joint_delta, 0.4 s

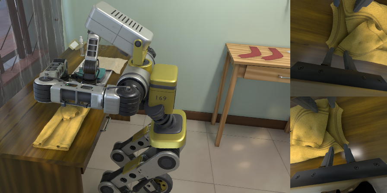R joints 115 19 -115 128 -88 65 -77, 312 -44 779, 13 0 -99, 2 -100 0, 30. L joints 95 8 -97 86 95 -84 -101, 426 -33 778, 0 0 -100, -2 100 0, 30. Torso joints 242. Base. Camera -110 984 1484, 10 -85 -51, -99 -15 5

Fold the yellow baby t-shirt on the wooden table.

R486493488499478492512500 L497498482499499518500500 B500500500
